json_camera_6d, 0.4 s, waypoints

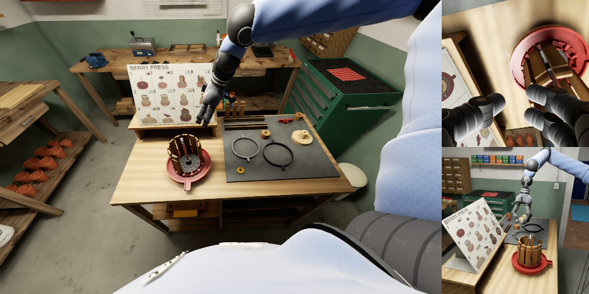R -74 -127 656, -37 57 74, -21 72 -66, 23, tips 0 -24 177, 15 22 178, -15 22 178. Base. Head -10 50. Camera 1539, 0 -64 -77
{"arm": {"position": [-0.074, -0.127, 0.656], "rotation": [0.905, 0.399, 0.150, -0.209, 0.722, -0.659], "gripper": 0.023, "thumb": [0.000, -0.024, 0.177], "index": [0.015, 0.022, 0.178], "middle": [-0.015, 0.022, 0.178]}, "base": [0.000, 0.000, 0.000], "head": [-0.182, 0.870]}

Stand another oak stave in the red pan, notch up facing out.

{"arm": {"position": [0.017, -0.210, 0.741], "rotation": [0.924, 0.312, 0.219, -0.093, 0.742, -0.664], "gripper": 0.023, "thumb": [0.000, -0.024, 0.177], "index": [0.015, 0.022, 0.178], "middle": [-0.015, 0.021, 0.178]}, "base": [0.000, 0.000, 0.000], "head": [-0.181, 0.870]}
